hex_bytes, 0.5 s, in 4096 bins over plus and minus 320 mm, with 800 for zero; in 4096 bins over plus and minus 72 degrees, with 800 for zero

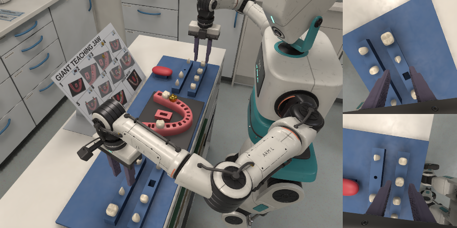R 141 682 1051, -1 100 0, 95 1 -32, 41. L -139 691 433, 1 100 1, -81 0 58, 46. Base. Camera 799, 0 70 71, 100 0 0

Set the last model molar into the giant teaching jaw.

800800800800800800AE89E37928D07FB804647A4F800800800
